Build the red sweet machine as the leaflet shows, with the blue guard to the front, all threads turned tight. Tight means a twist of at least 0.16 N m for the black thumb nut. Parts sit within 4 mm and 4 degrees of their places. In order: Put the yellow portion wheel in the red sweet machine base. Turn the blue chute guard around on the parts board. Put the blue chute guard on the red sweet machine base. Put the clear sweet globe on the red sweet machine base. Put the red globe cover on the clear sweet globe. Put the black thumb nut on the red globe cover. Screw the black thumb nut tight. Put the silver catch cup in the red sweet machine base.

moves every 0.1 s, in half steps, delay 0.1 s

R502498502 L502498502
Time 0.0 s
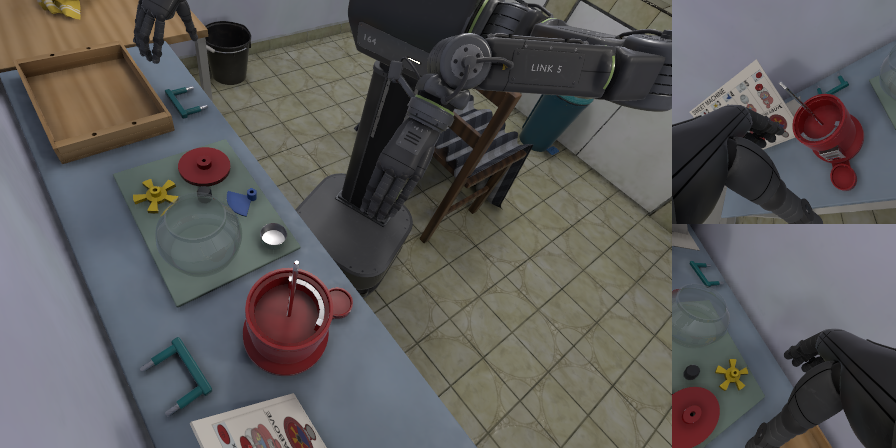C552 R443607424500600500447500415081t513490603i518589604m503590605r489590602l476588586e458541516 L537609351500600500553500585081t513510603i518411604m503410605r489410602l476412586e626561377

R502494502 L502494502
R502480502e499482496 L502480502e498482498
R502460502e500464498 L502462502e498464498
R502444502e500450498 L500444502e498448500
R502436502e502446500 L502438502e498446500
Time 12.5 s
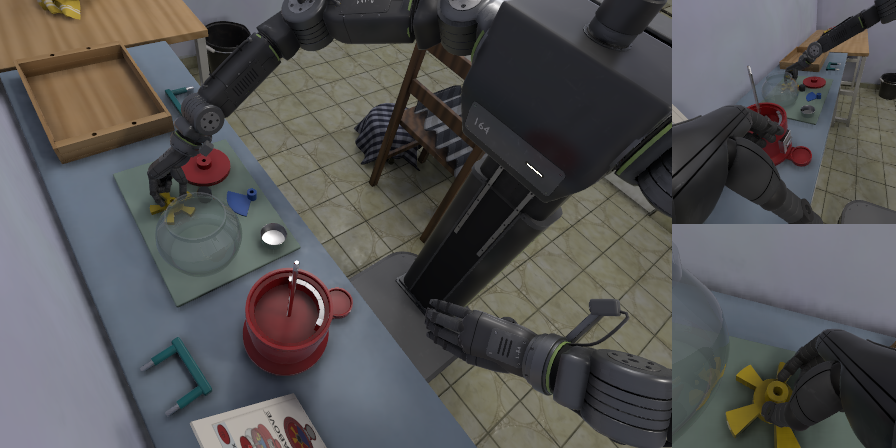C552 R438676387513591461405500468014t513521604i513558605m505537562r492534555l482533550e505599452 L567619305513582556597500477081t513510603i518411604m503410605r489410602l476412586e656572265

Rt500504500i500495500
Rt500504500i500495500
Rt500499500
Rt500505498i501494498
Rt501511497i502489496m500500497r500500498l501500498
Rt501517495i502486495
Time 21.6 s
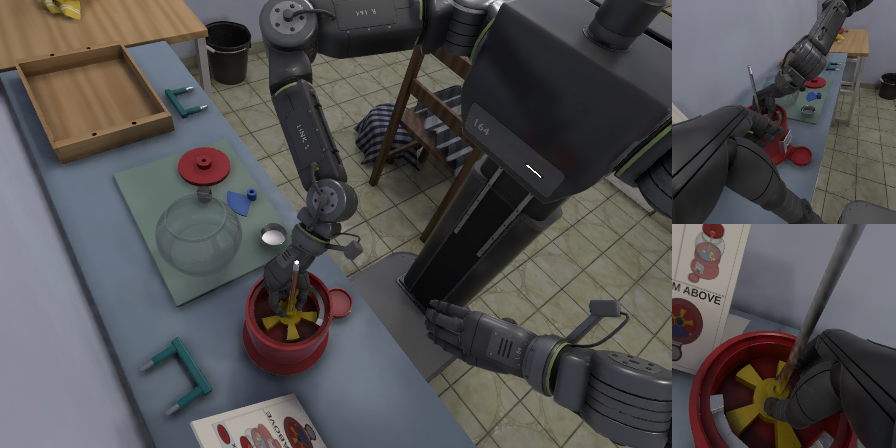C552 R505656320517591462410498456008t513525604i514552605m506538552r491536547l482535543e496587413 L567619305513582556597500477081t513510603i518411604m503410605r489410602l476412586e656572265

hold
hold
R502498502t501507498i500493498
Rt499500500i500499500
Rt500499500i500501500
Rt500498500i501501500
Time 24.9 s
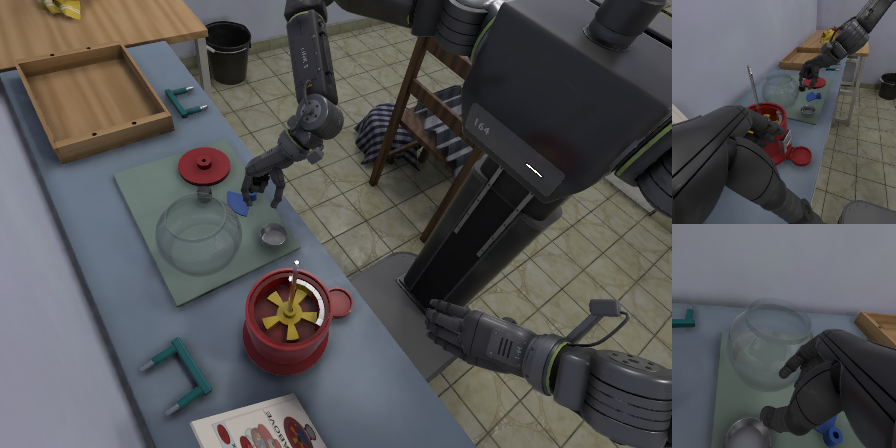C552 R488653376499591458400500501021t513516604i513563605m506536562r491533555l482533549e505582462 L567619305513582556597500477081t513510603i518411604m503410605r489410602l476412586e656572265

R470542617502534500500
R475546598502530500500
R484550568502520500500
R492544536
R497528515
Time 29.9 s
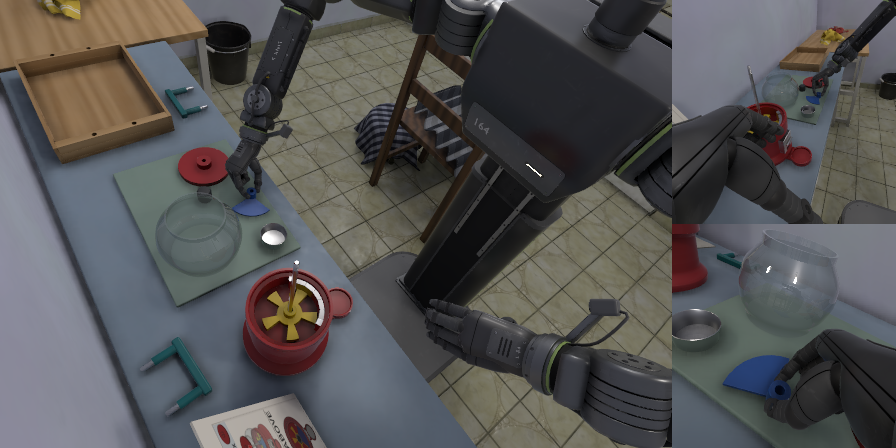C552 R480676399529591472431500428008t513524604i514551605m506537553r492534548l482534543e512583471 L567619305513582556597500477081t513510603i518411604m503410605r489410602l476412586e656572265

R500498498500416500500
R499498496500416500500r500501499l500501500
R501498496500420500500
R501502496500444500500
R502506498500470500500
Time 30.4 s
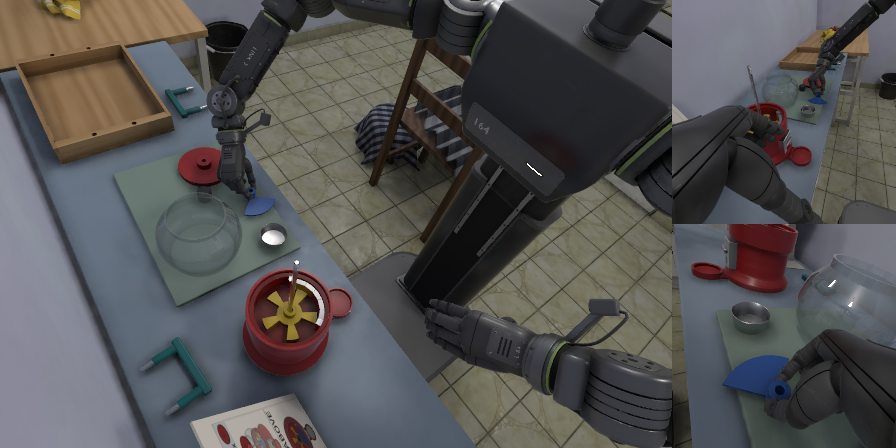C552 R479677399540591493484499401008t513524604i514551605m506537553r492536547l482535543e505586460 L567619305513582556597500477081t513510603i518411604m503410605r489410602l476412586e656572265

hold
Rt502511497i500489496
Rt502507499i499493498r499501500
Ri500493498
hold
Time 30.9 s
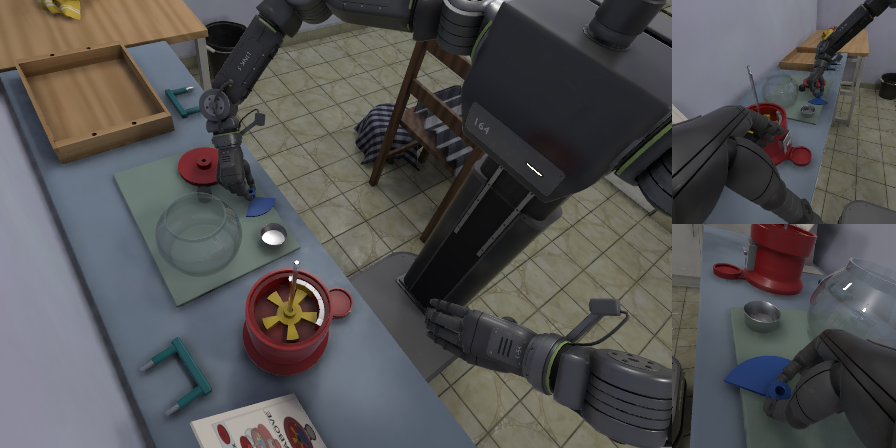C552 R479677399541591496492499400009t513523604i513552605m506537553r491536547l482535543e503588456 L567619305513582556597500477081t513510603i518411604m503410605r489410602l476412586e656572265

Rt501508498
Rt500504499i500496499
R502500502500502500500t499500500i500499500
R502500502500504500500t500499500i500501500
R502500502500506500500t500498500i500502500
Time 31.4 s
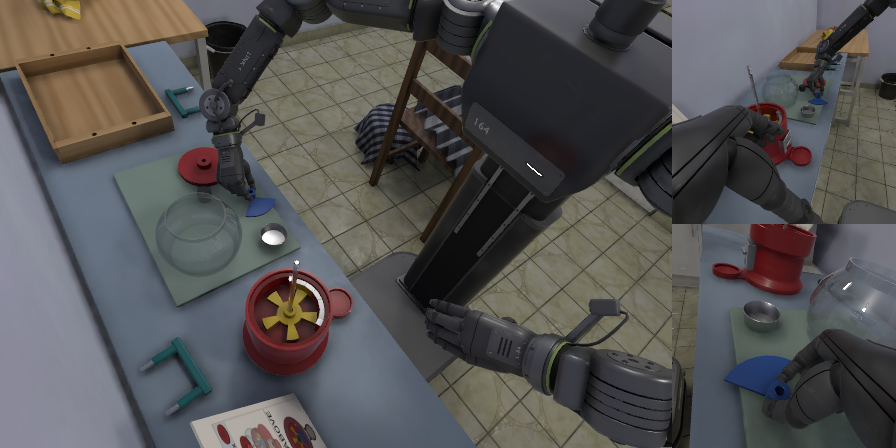C552 R479677399541591496492499400010t513522605i513553606m506537553r491536547l482535543e503588456 L567619305513582556597500477081t513510603i518411604m503410605r489410602l476412586e656572265

R502498502500520500500t500498500i500502500
R501498504500542500500t500497500i500503500
R501498506500564500500t500493500i500509500m500500503r500498502l500498502
R503498508500576500500t500495500r500499503l500499503
R505498507500580500500m500500505r500498505l501498504
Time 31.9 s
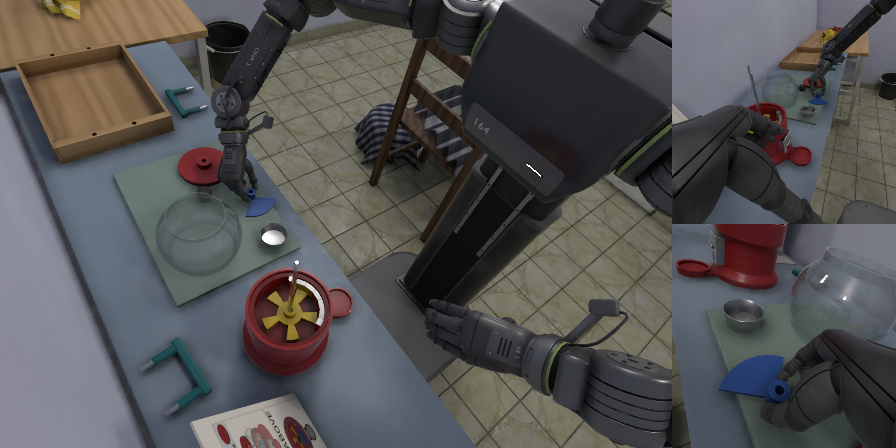C552 R479678399539591486466500406019t513517605i513559606m506537554r491535548l481534544e506587462 L567619305513582556597500477081t513510603i518411604m503410605r489410602l476412586e656572265

R505498505500580500500m499500505r500499503l500500503
R505498505500580500500m499500505r500500502l500500502
R505498505500580500500m500499504r500500502
R505498505500580500500l501500501
R505498505500580500500r500500502
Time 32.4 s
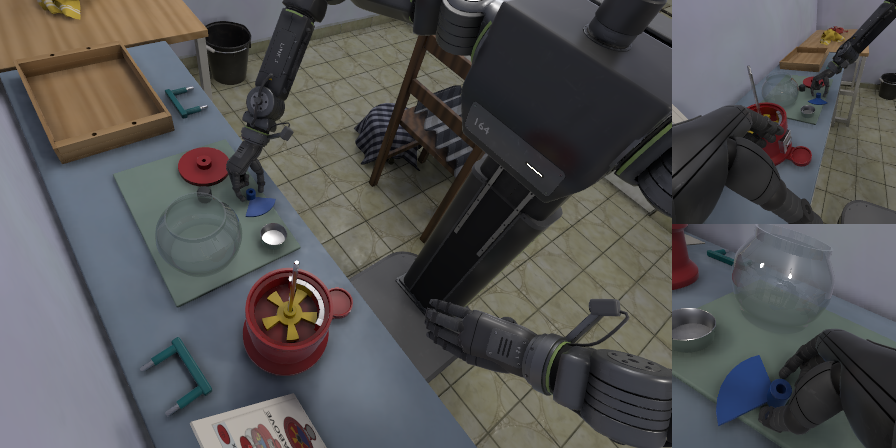C552 R479678399525591467419500441022t513515605i513563606m505536561r491534553l481534548e512584471 L567619305513582556597500477081t513510603i518411604m503410605r489410602l476412586e656572265

R505498505500566502500r500500502
R505498503500540502500l500500501
Rt499500500
hold
Rl500499501
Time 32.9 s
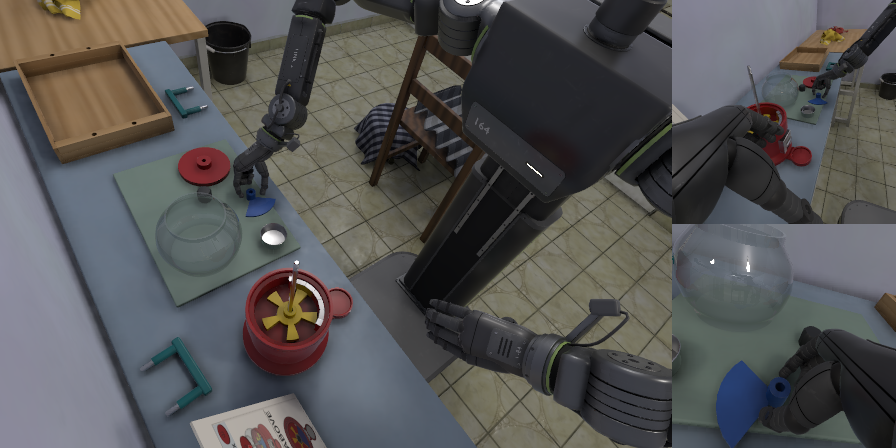C552 R480677400511591461404500473022t513515605i513563606m506536562r491534555l482534549e515585474 L567619305513582556597500477081t513510603i518411604m503410605r489410602l476412586e656572265

hold
Rt500503500i500496500
Rt500506500i500494500l501500500
Ri500493500
Rt500505500i500493500
Rt500505500i500493500
Rt500505500i500493500
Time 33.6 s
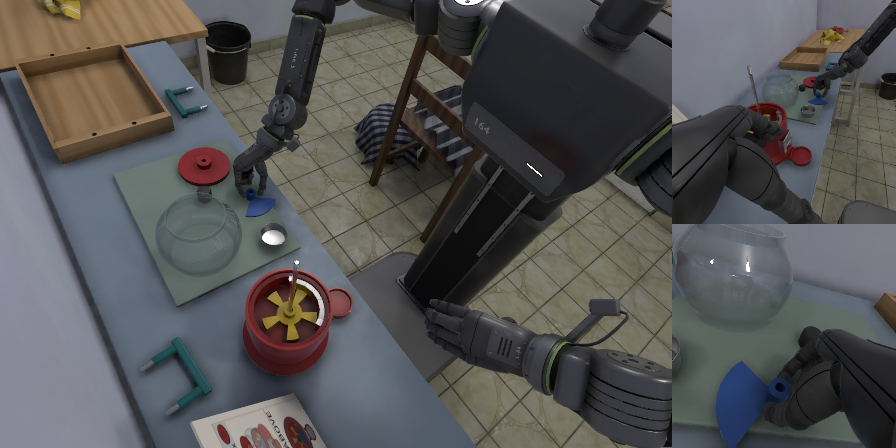C552 R480677400511591461404500473013t513521605i513556606m506536562r491534555l482533550e515585474 L567619305513582556597500477081t513510603i518411604m503410605r489410602l476412586e656572265

Rt500505500i501493500
Rt500504499i501493498
Rt501511496i502487495m500500498r500500498l500500498
Rt502518494i503482492m500500497
R502494500t502520493r500500498
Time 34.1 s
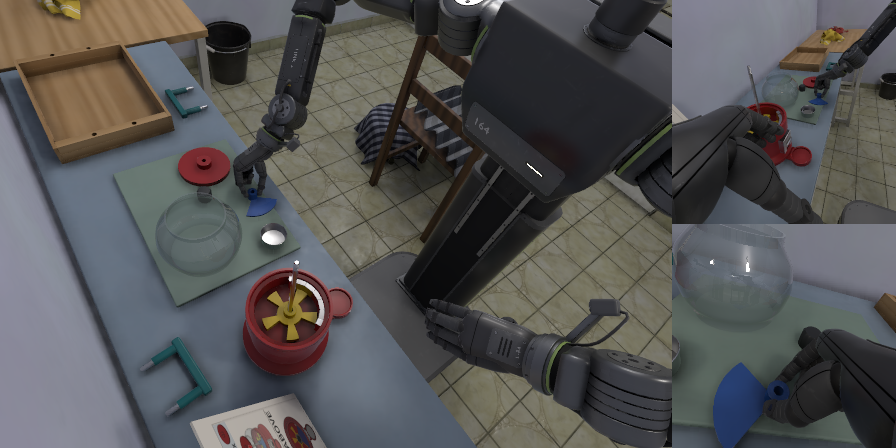C552 R480677400511591461404500473009t512522605i513551606m506536562r491534555l482533550e515585474 L567619305513582556597500477081t513510603i518411604m503410605r489410602l476412586e656572265

R502470498i503482493m500500497r500500498l501500498
R504442489500496500500m500500497r500500498
R510422466500482500500t502519494r500500498l501501498
R520412440500468500500m500500497r500500498l500500498
R526410418498458500500
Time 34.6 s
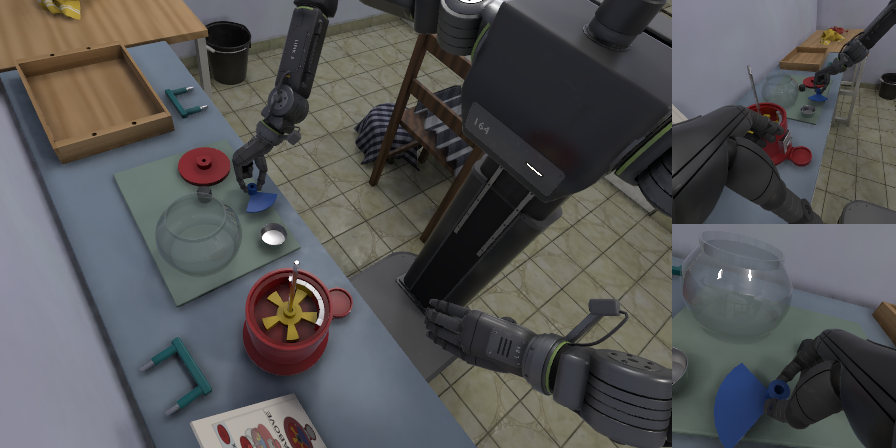C552 R480670398512591461405500470007t513524604i513551606m506536557r492534552l483533547e516582476 L567619305513582556597500477081t513510603i518411604m503410605r489410602l476412586e656572265

R528408406498452500500m500500497r500500498l500500498
R529408401500448500500
R531406401500448500500m500501498r500501498l500501498
R533406401500448500500
R533406401498448498500
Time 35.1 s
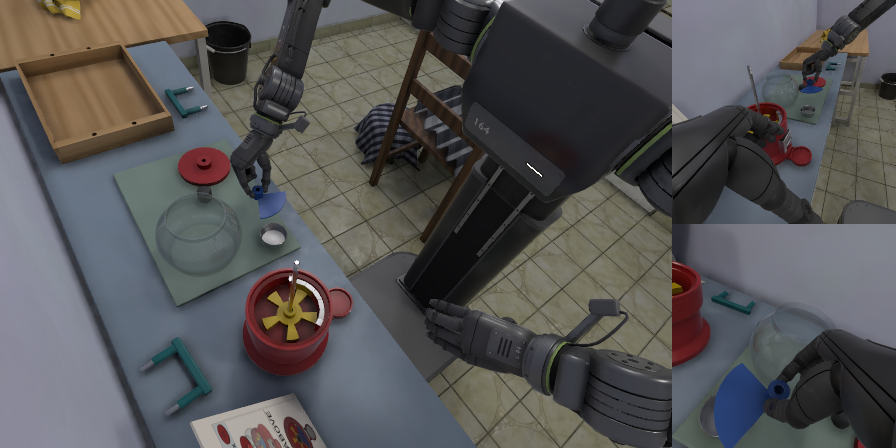C552 R486651379524592468420500440008t513524604i513551606m506537553r492534549l482534544e512578472 L567619305513582556597500477081t513510603i518411604m503410605r489410602l476412586e656572265

R533406401498446498500
R533406401498446498500r500501499l500501499
R533406399500448500500
R533406399500448500500
R533406399498448500500
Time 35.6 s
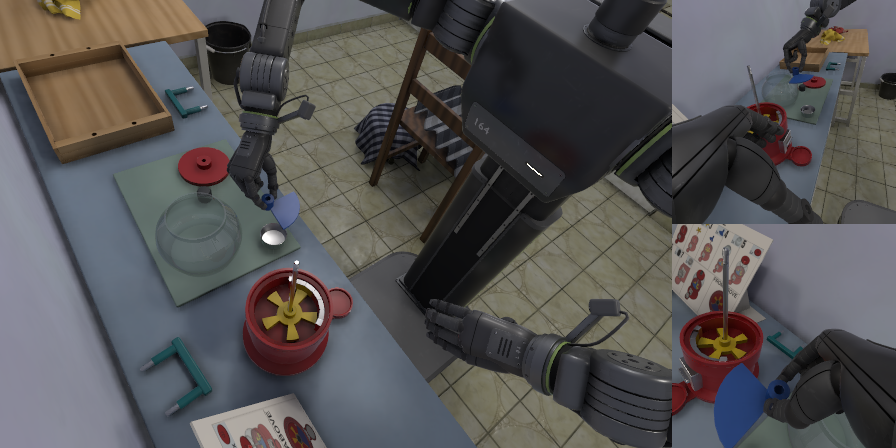C552 R492631358535591479448500414008t513524604i513551606m506537553r492535548l482535543e503570457 L567619305513582556597500477081t513510603i518411604m503410605r489410602l476412586e656572265

R535406400498448500500
R535406400498448498500
R536410398498448498500e478480380
R537426390498448498500e486486364
R537448388498450500500e494494357
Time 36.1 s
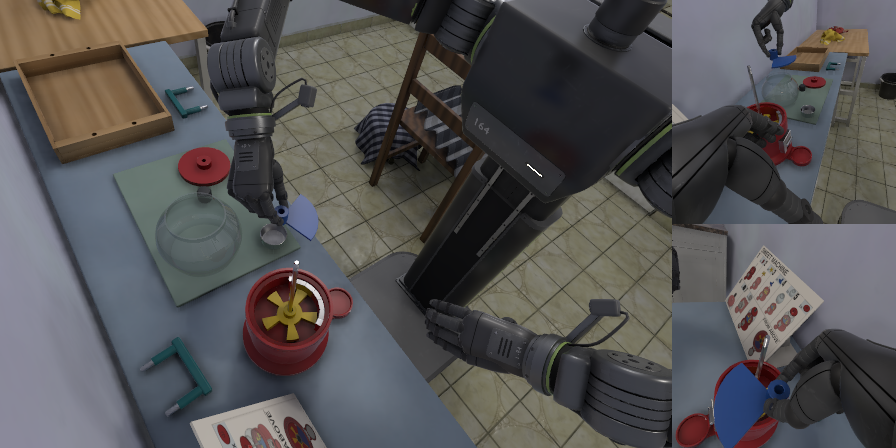C552 R499612336540591494484500401008t513524604i513551606m506537553r492536547l482535542e496565435 L567619305513582556597500477081t513510603i518411604m503410605r489410602l476412586e656572265

R532478409498462500500
R524502441498476500500
R513510473
R505508493
hold
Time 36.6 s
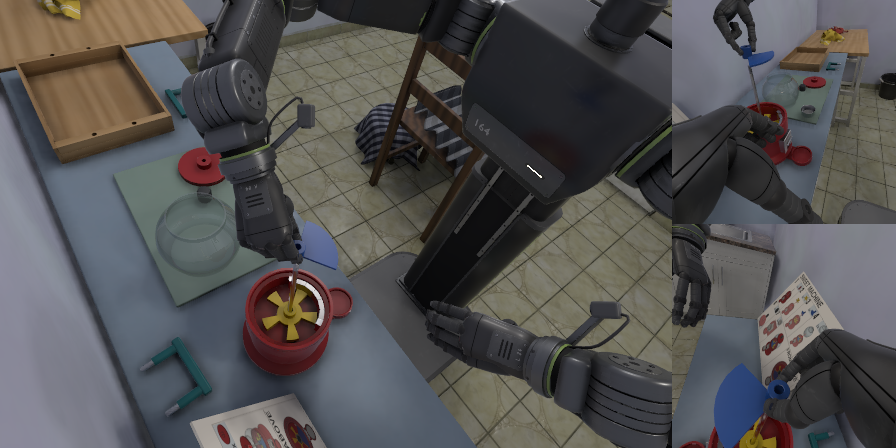C552 R505607319541591504510500401008t513524604i513551606m506537553r492536547l482535542e496565414 L567620304513582556597500477081t513510603i518411604m503410605r489410602l476412586e656572265

hold
hold
hold
hold
R501498506
hold
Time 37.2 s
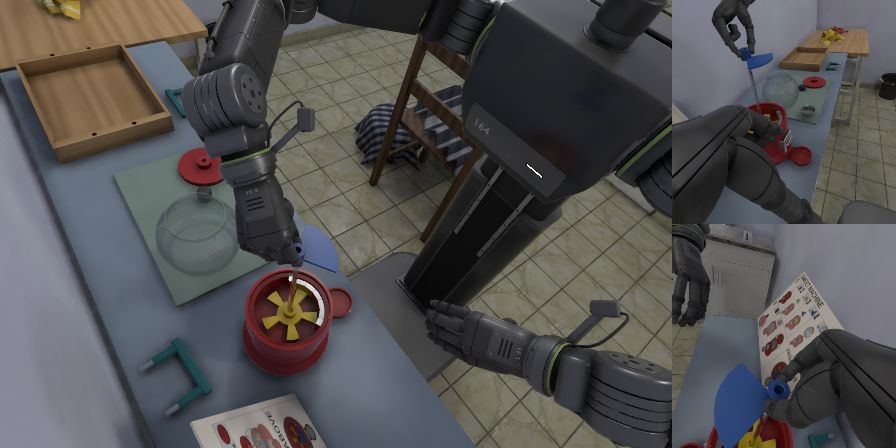C552 R505607319541591504510499401008t513524604i513551606m506537553r492536547l482535542e496566413 L567619304513582556597500477081t513510603i518411604m503410605r489410602l476412586e656572265

R501498506
hold
hold
hold
R502504502499496496500
R502510502501494494500
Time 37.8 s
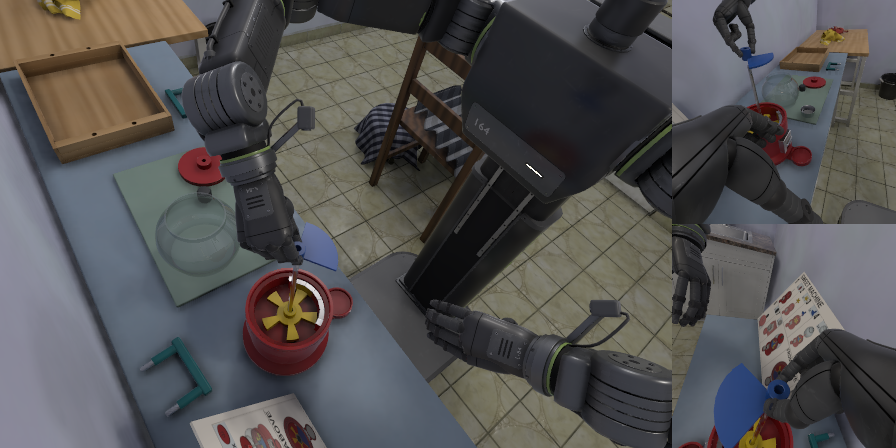C552 R505607319541591504510499401008t513524604i513551606m506537553r492536547l482535542e496566414 L567619305513582556597500477081t513510603i518411604m503410605r489410602l476412586e656572265

R502516502501492492500
R502514500501494494500
R502514502
R502512502
R503516504
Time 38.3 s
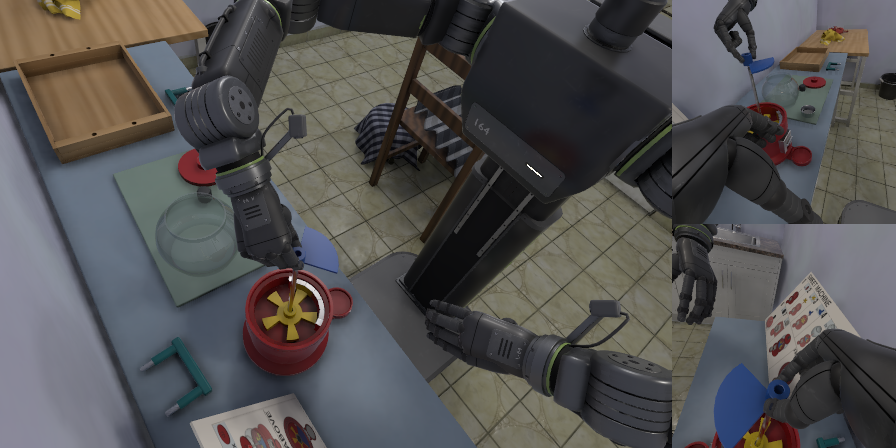C552 R505610319545589506514500401008t513524604i513551606m506537553r492536547l482535542e496569412 L567619305513582556597500477081t513510603i518411604m503410605r489410602l476412586e656572265

R500518502
R500522502
R500522502
R500520502
R501516504
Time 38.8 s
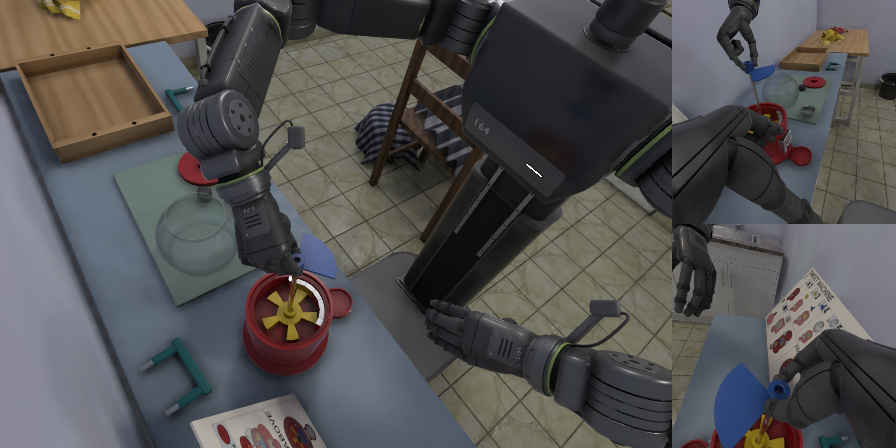C552 R505615319544589506514500401008t513524604i513551606m506537553r492536547l482535542e496571412 L567619305513582556597500477081t513510603i518411604m503410605r489410602l476412586e656572265

hold
R503504504
hold
hold
hold
R500534502e501514494
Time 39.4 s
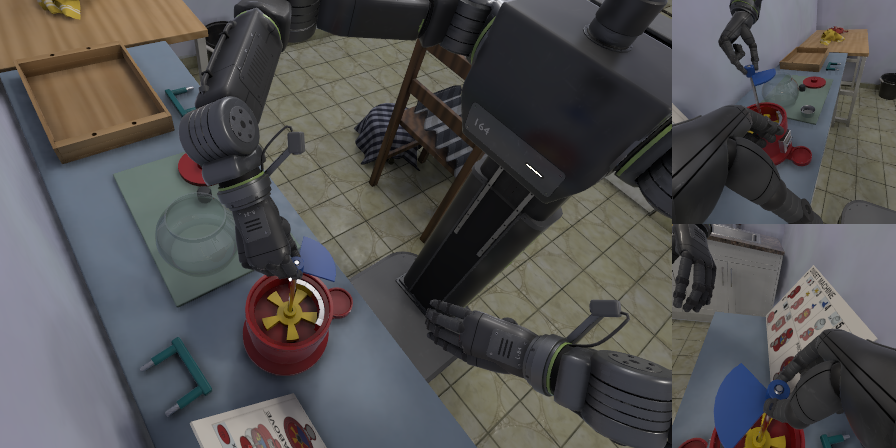C552 R505617319544589506514500401008t513524604i513551606m506537553r492536547l482535542e496573412 L567619305513582556597500477081t513510603i518411604m503410605r489410602l476412586e656572265

R500570502e502532487
R500598502e504548487 Le496502501
R503606504e504556487
R503608504e508562486
R502602502e509558484
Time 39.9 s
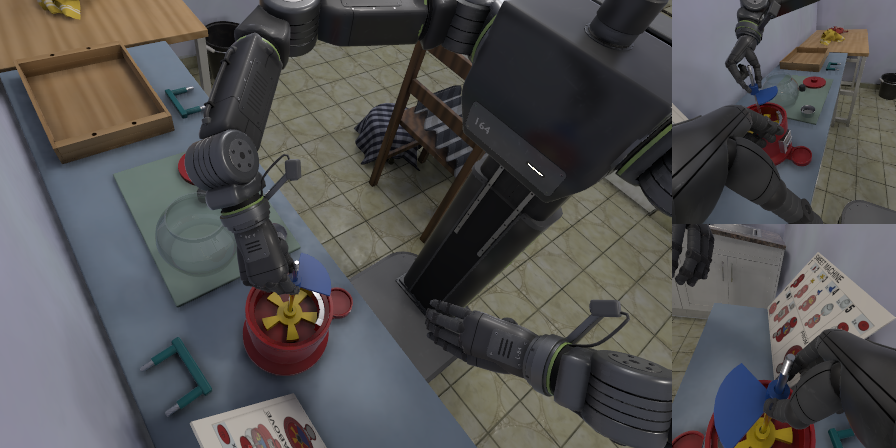C552 R505631319545589506515500401008t513524604i513551606m506537553r492536547l482535542e496579410 L567620305513582556597500477081t513510603i518411604m503410605r489410602l476412586e656572265

R503588504e509548484
R503574504e510542486
R501554504e508532488
R500538502
hold
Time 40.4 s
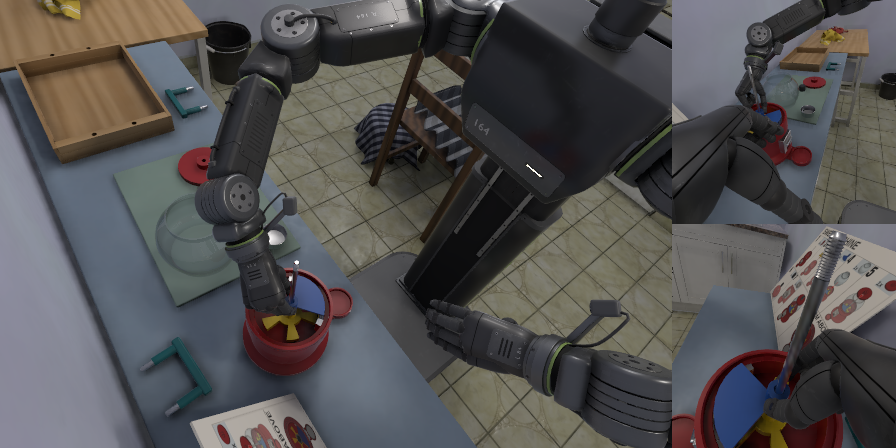C552 R505649319545589506515500401008t513524604i513551606m506537553r492536547l482535542e498589408 L567619305513582556597501477081t513510603i518411604m503410605r489410602l476412586e656572265

R500508502
hold
hold
hold
Rt501514496i502486495
Rt500505499i500495499
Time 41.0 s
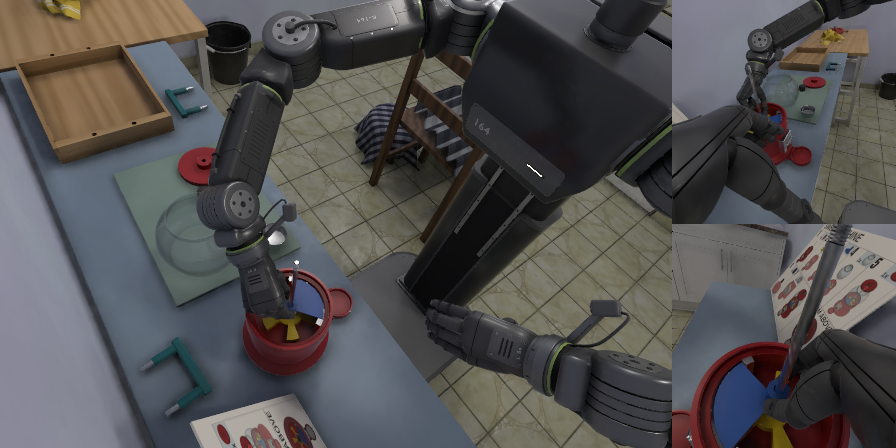C552 R505652319544589506514499401008t513524604i513551606m506537553r492536547l482535542e498591407 L567619305513582556597501477081t513510603i518411604m503410605r489410602l476412586e656572265

Rt500499500i500501500
Rt500499500i500501500
Rt500498500i500502500
Rt500498500i500502500
Rt500495500i500507500m500500501r500500501l500500501
Rt500492500i500510499m500498503r500499504l501498502
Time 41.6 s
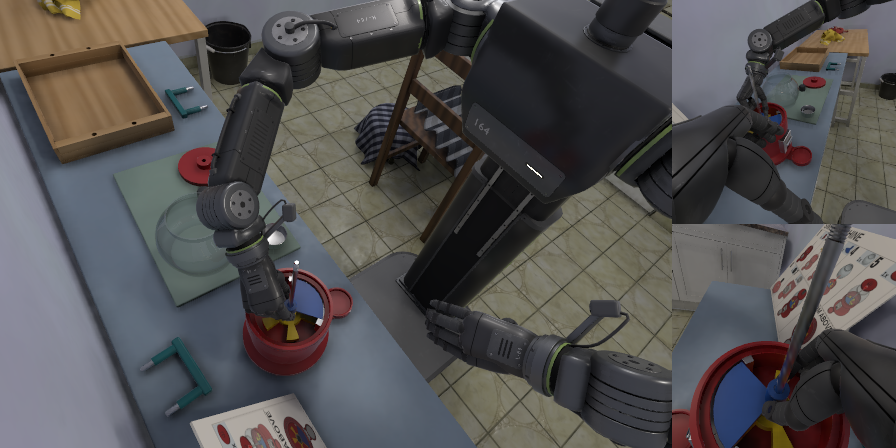C552 R505652319544589506514500401013t513521605i513554606m506537553r492536547l482535542e498591407 L567619305513582556597500477081t513510603i518411604m503410605r489410602l476412586e656572265

Rt500495500m500498506r500499503l500499503
Rt500498500i500504500m499500507r500499506l500499505
Ri500501500m499500505r500499504l500499504
Rm500501504r500499504l500500503
Rr500500502
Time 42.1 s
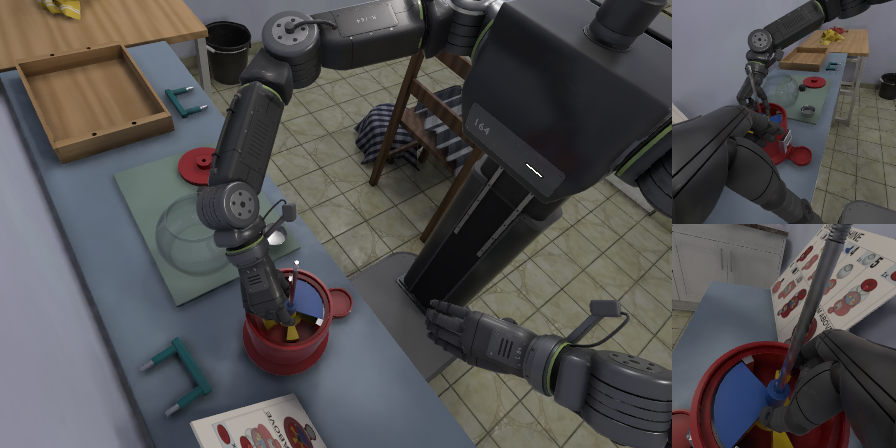C552 R505652319544589506514500401022t513515605i513563605m505536561r492534554l482533548e498591407 L567619305513582556597500477081t513510603i518411604m503410605r489410602l476412586e656572265

Rl500500501
R500490502l501499502
R496462503
R484428501
R461408497
R437408499e498460486
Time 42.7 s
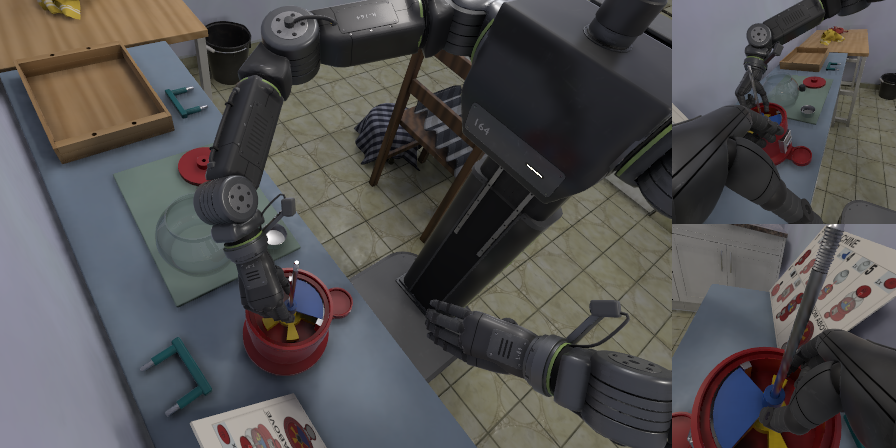C552 R504647319544589506514500401022t513515605i513563605m506537562r492534555l482532550e498588408 L567619305513582556597500477081t513510603i518411604m503410605r489410602l476412586e656572265

R421432524499504508500e494462509
R416460554499510516500e490466545
R418486584500516524500e485472576
R420498600501520528500e488474592
R422506610501520530500e496476602
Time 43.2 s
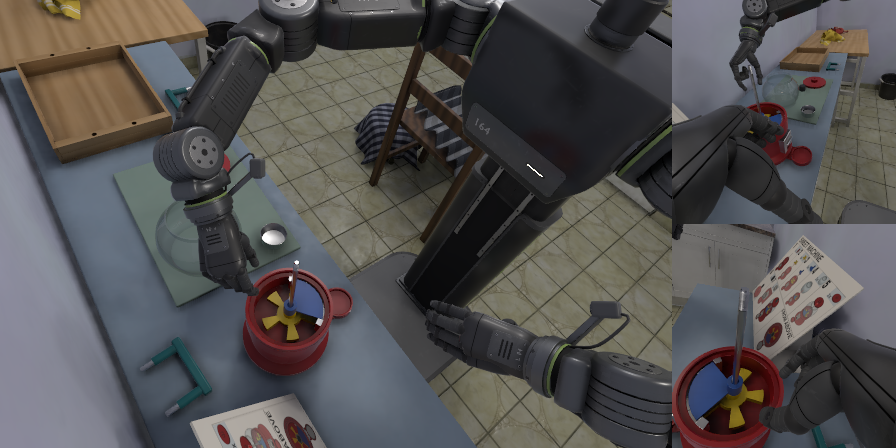C552 R488634325538593504510500400022t513515605i513563605m506537562r492534555l482532550e495580414 L567619304513582556597501477081t513510603i518411604m503410605r489410602l476412586e656572265

R424506609502520532500
R424508609502520532500
R424510607502520532500
R425510605502520532500
R431512600501520530500e515492574
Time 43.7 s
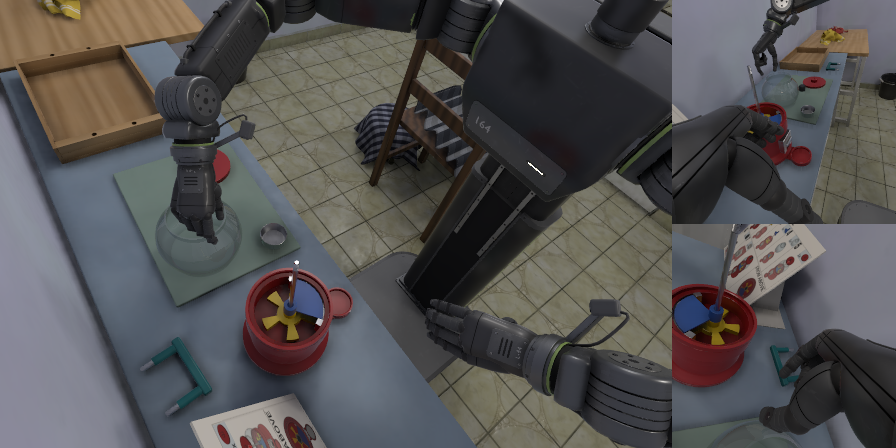C552 R471636347516599500494501400022t513515605i513563605m506537562r492534555l482532550e496576435 L567619305513582556597500477081t513510603i518411604m503410605r489410602l476412586e656571265

R449526576500514522500e510498547
R468536548501510514500
R486532523
hold
hold
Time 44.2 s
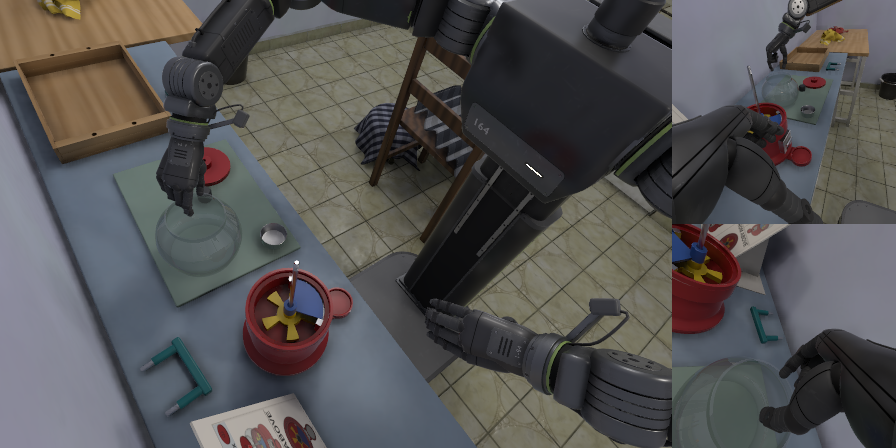C552 R460642362501600499484500401022t513515605i513563605m506537562r492534555l482532550e498576446 L567619305513582556597500477081t513510603i518411604m503410605r489410602l476412586e656572265

hold
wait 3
R502498500
R504498497
hold
hold
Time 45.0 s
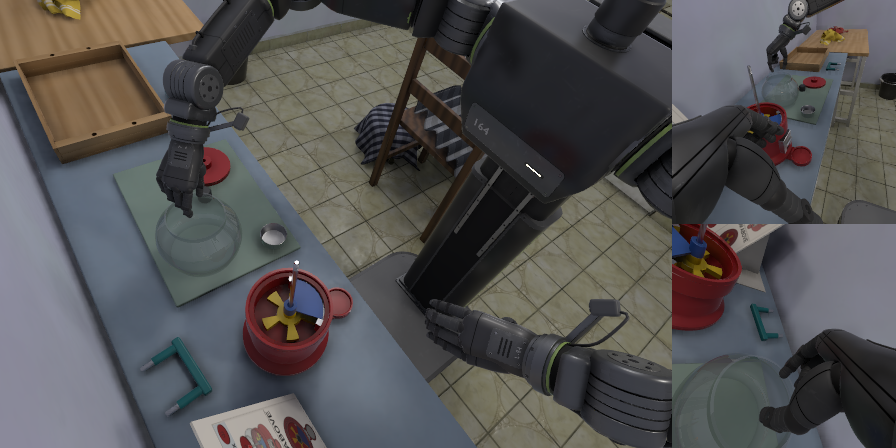C552 R460642362500600500484500401022t513515605i513563605m506537562r492534555l482532550e498576446 L567619305513582556597500477081t513510603i518411604m503410605r489410602l476412586e656572265

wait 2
Rt500499500i500503500m500500501
Rt500488501i500515499m499503511r500499504l500500501
Rt498472498i502531494m498523530r498507525l500501514
Rt500462490i504538488m498555532r497537541l497517533
Rt499467486i505532486m499567516r494569529l493552532
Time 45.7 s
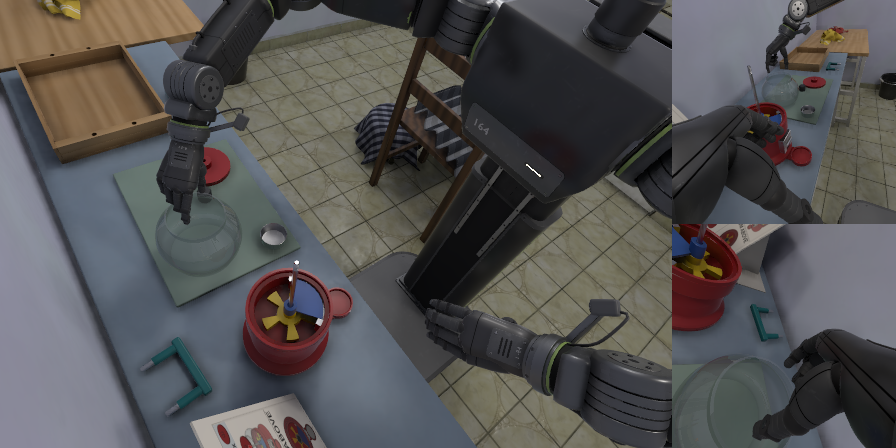C552 R460642361500600500484500401057t512497605i514585603m504547585r492535571l483532559e498576446 L567619305513582556597500477081t513510603i518411604m503410605r489410602l476412586e656572265

Rt501479486i503518489m500549500r498566509l490569507
Rt500490491m500523494r501540494l495553489
Rm500510496r503516492
Rt500499498r502508495l501508492
R502510502m500503498l500505495
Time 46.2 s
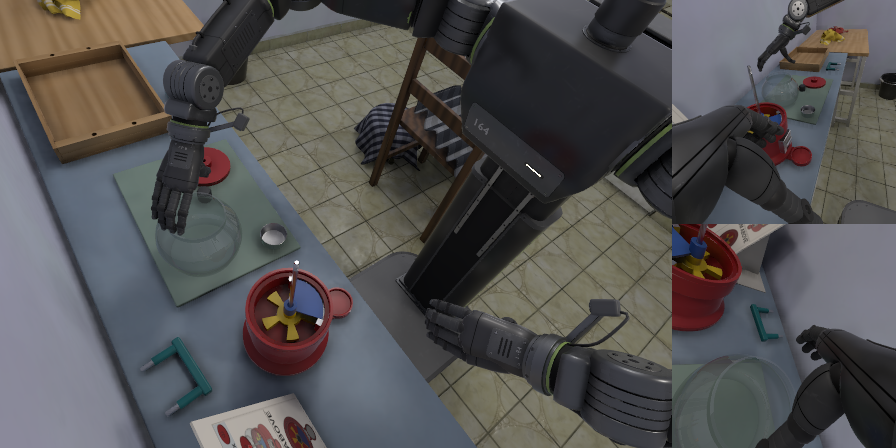C552 R460642361500600500484500401081t512469589i517610590m503609592r489607590l474601574e498576446 L567619305513582556597500477081t513510603i518411604m503410605r489410602l476412586e656572265

R502530502
R502544500
R500548500
R502542500
R502534502
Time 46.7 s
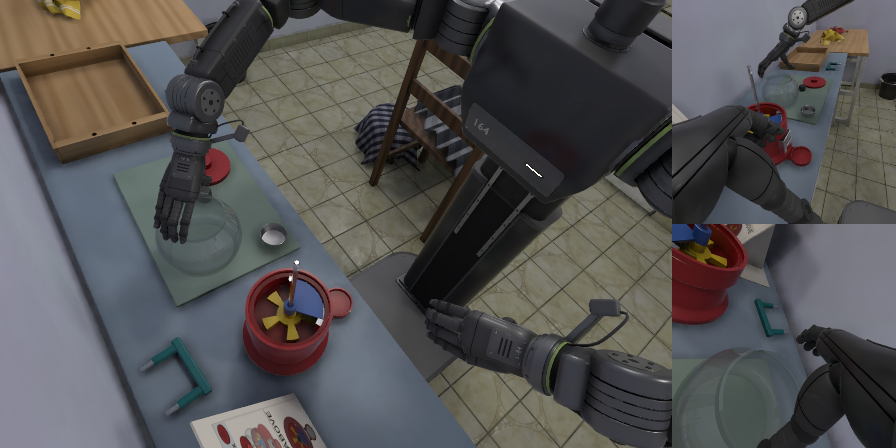C552 R460650361500600500484500401081t512469589i517610590m503611591r490611588l474604571e498579444 L567619305513582556597500477081t513510603i518411604m503410605r489410602l476412586e656572265

R502524502
hold
hold
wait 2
Rt500504505i500495504m500495504r500495504l502495505
hold
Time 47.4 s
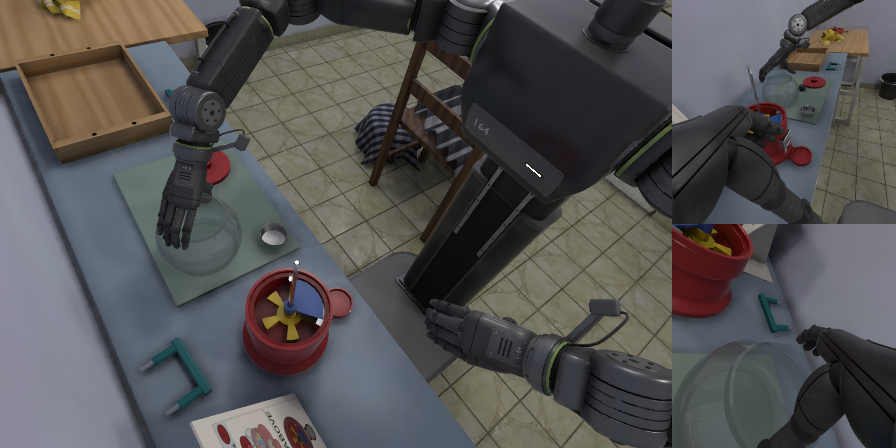C552 R460654361500600500484500401081t512469589i517610590m503611591r490611588l474604571e498582443 L567619305513582556597500477081t513510603i518411604m503410605r489410602l476412586e656572265

Rm500495504r500495504l502495505
Rt500502502i500496503m500495504r500495504l500495505
Rt500502501i500497503m500496504r500495504l500495504
Rt500502501i500497503m500495504r500495504l500494504
Rt500504502i500496503m500495503r500495504l500493505
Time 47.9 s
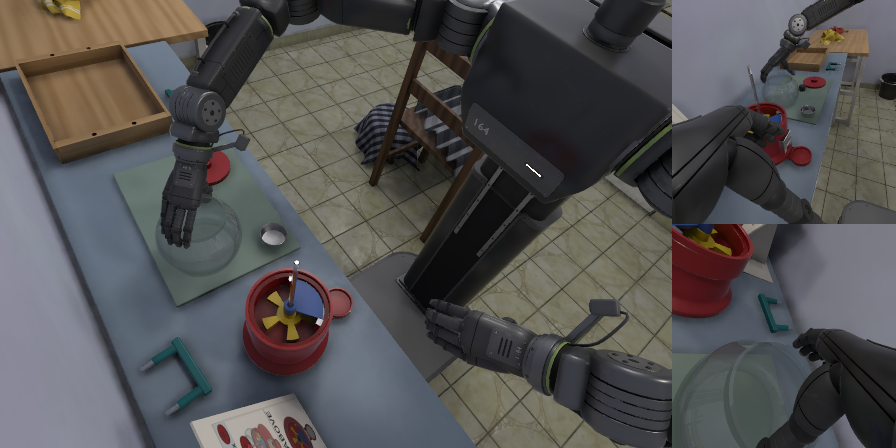C552 R460654361500600500484500401081t512474594i517603595m503603597r490603594l476594581e498581443 L567619305513582556597500477081t513510603i518411604m503410605r489410602l476412586e656572265

Rt500504503i500494504m500494504r500494504
Rt500504503i500494504m500495503r500494504l500496503
Rt500499499i501500500m500497502r500493503l500496502
Rt500506502i500496501m500498499r500497501l500503498
Rt501514505i500492502m500496500r500497501l500505497
